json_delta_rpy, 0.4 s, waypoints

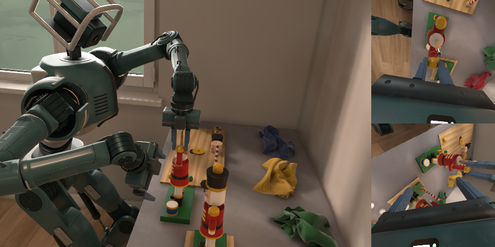R 356 -284 979, 26 63 -73, 10 73 67, 110. L 403 -129 997, 0 -1 -100, 100 -1 0, 27. Base. Camera 500 -1062 1501, -8 91 -41, 99 11 5

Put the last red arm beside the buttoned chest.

{"left": {"position": {"x": 0.0, "y": 0.0, "z": -3.7}, "grip": 0.17}, "base": {"forward": -0.1, "left": 0.1, "turn_left": 0.0}}
